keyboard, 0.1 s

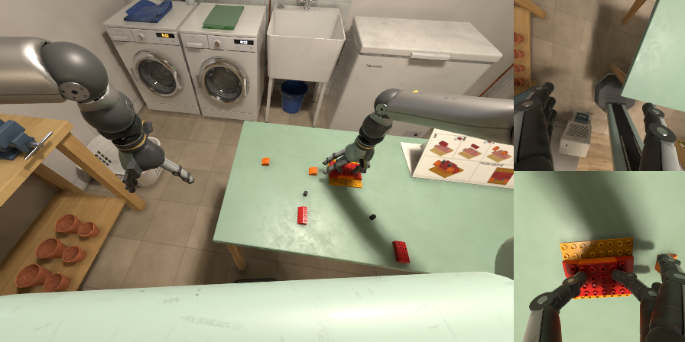R 357 657 449, 1 100 0, -99 1 13, 36, tips 0 -28 144, 23 88 140, 0 26 146, -23 87 140. L -258 469 286, 0 100 0, 100 0 4, 126, tips 0 76 145, 23 -74 147, 0 -74 147, -23 -74 147. Base. Camera 1527, 0 83 56, 100 0 0

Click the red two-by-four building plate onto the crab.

R> r1 z11 index 0 2 -2
